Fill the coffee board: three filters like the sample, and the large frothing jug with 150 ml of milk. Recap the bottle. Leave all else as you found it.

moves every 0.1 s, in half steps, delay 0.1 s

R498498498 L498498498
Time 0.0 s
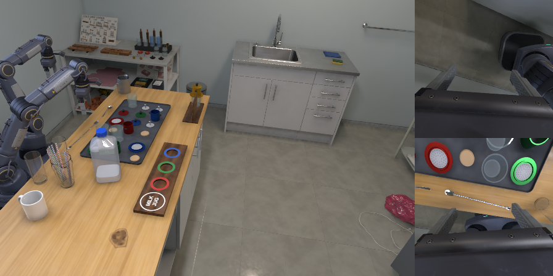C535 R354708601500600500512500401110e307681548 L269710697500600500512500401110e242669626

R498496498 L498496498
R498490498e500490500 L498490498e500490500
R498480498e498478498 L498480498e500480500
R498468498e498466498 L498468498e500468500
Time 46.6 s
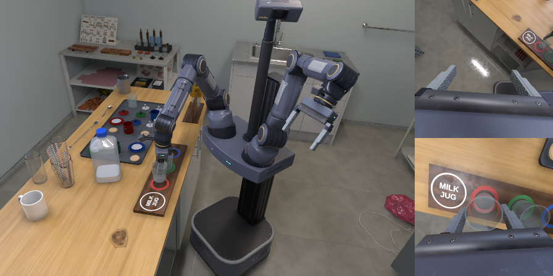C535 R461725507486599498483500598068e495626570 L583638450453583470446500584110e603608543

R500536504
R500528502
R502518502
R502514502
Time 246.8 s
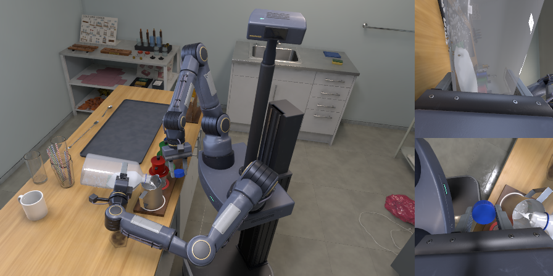C535 R486711482510597476407500463043e496611559 L429709481488500599526404503089e511720401

L500504500501500490500
L496508502502500482500
L494510501503500478500
L496512502503500478500
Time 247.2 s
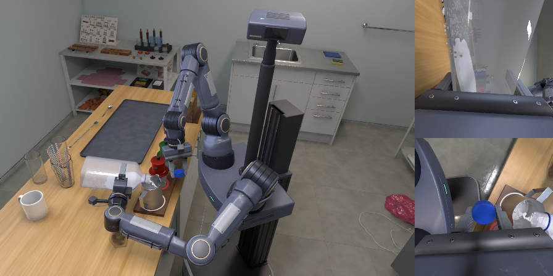C535 R486711482510597476407500463043e496611559 L429710481488500599518402502089e510720401

L498512500503500478500
L498510500502500480500
L498506500501500488500
L500502502
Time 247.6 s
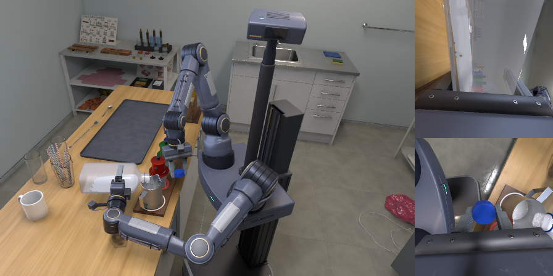C535 R486711482510597476407500463043e496611559 L428713481489500599503400501089e510719401

hold
L502498502500500500500
hold
hold
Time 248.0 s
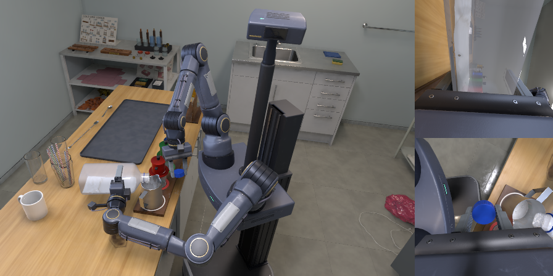C535 R486711482510597476407500463043e496611559 L427713481489500599502400500089e510719401

hold
hold
hold
hold
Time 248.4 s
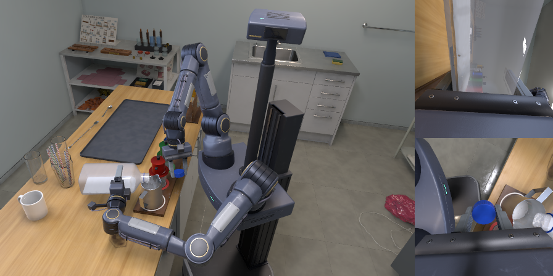C535 R486711482510597476407500463043e496611559 L427713481489500599502400500089e510719401

hold
hold
hold
hold
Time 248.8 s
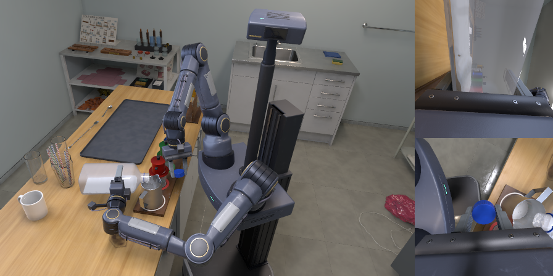C535 R486711482510597476407500463043e496611559 L427713481489500599502400500089e510719401

hold
hold
hold
hold
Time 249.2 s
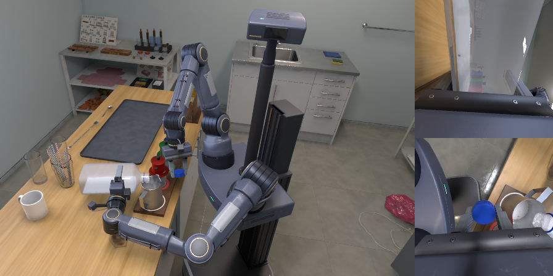C535 R486711482510597476407500463043e496611559 L427713481489500599502400500089e510719401

hold
hold
hold
hold
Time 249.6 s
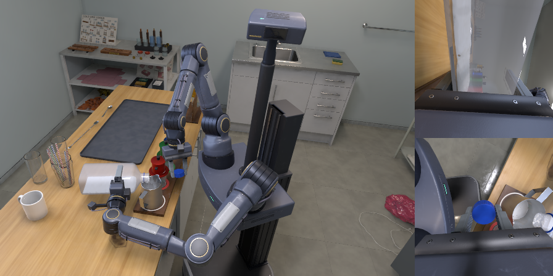C535 R486711482510597476407500463043e496611559 L427713481489500599502400500089e510719401

hold
hold
hold
hold
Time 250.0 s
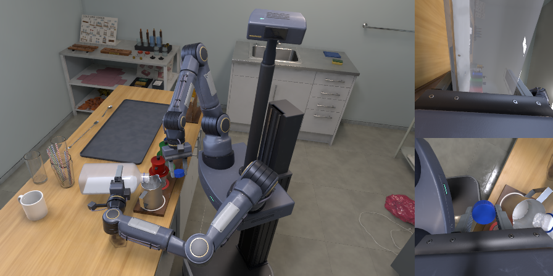C535 R486711482510597476407500463043e496611559 L427713481489500599502400500089e510719401

hold
hold
hold
hold
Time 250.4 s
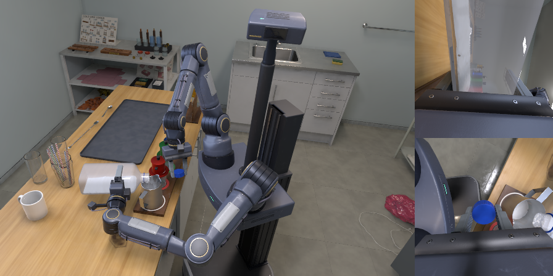C535 R486711482510597476407500463043e496611559 L427713481489500599502400500089e510719401

hold
hold
hold
hold
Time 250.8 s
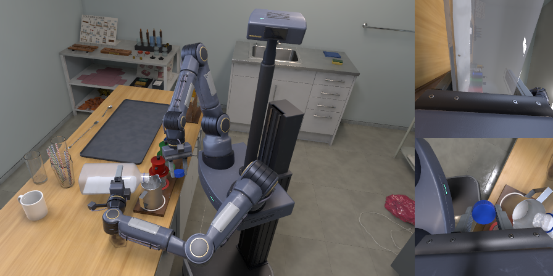C535 R486711482510597476407500463043e496611559 L427713481489500599502400500089e510719401

hold
hold
hold
hold
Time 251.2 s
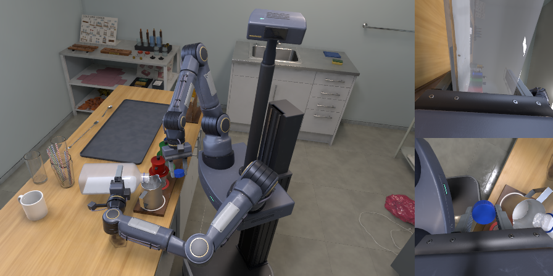C535 R486711482510597476407500463043e496611559 L427713481489500599502400500089e510719401

hold
hold
hold
hold
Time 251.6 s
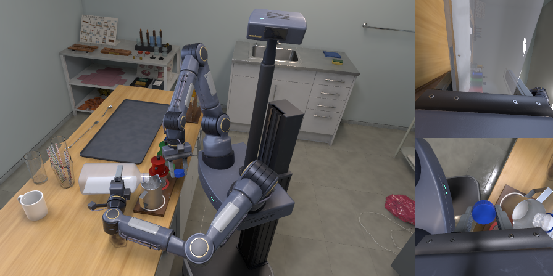C535 R486711482510597476407500463043e496611559 L427713481489500599502400500089e510719401

hold
hold
hold
hold
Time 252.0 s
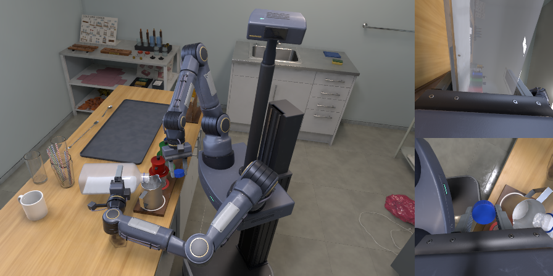C535 R486711482510597476407500463043e496611559 L427713481489500599502400500089e510719401

hold
hold
hold
hold
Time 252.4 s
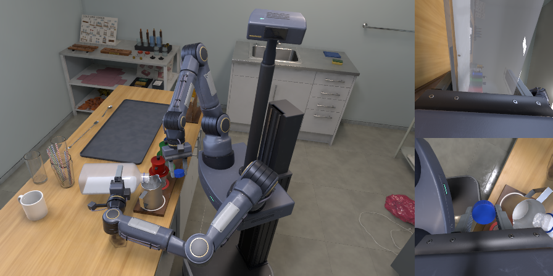C535 R486711482510597476407500463043e496611559 L427713481489500599502400500089e510719401

hold
hold
hold
hold
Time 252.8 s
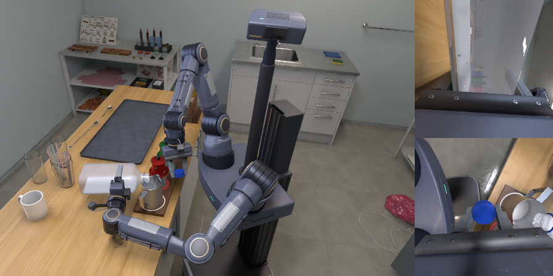C535 R486711482510597476407500463043e496611559 L427713481489500599502400500089e510719401

hold
hold
hold
L504496500500500502500
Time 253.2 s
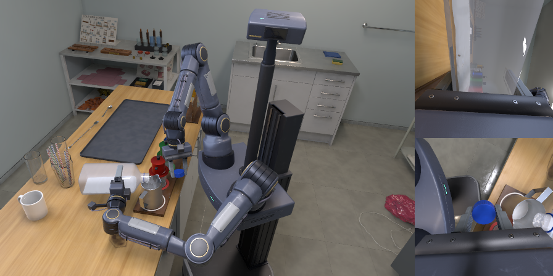C535 R486711482510597476407500463043e496611559 L427713481489500599502400500089e510719401

L504492500499500508500
L504488500498500516500
L506488503498500518500
L506490503498500516500
